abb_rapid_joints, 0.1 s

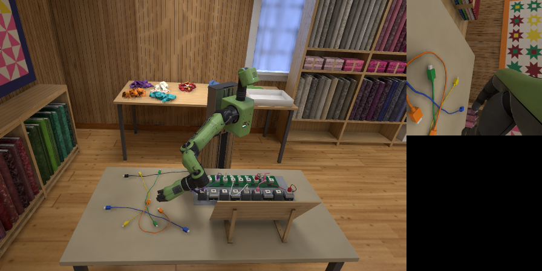R joints 18 68 66 -107 24, 262 -746 965, -79 -14 -60, 16 -99 2, 18, tips 15 24 124, 15 70 125, 6 43 74, -10 40 66. Torso joints 630. Base. Camera 1056 -1219 1801, -65 59 -47, 64 76 6
MoveAbsJ [18.4,68.4,66.2,-106.7,24.4], vmax, fine, tool0;
g_MoveTo 18.2;
Set_thumb [15.5,23.7,124.3];
Set_index [15.0,70.4,125.1];
Set_middle [6.1,43.3,73.6];
Set_ring [-9.7,40.4,65.7];
Set_torso [630.3];
Set_base [0.0,0.0,0.0];

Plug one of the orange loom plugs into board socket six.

MoveAbsJ [17.9,67.7,65.3,-105.9,25.7], vmax, fine, tool0;
g_MoveTo 17.8;
Set_thumb [16.1,23.7,124.2];
Set_index [15.6,69.3,125.0];
Set_middle [6.0,43.5,74.0];
Set_ring [-9.7,40.7,65.6];
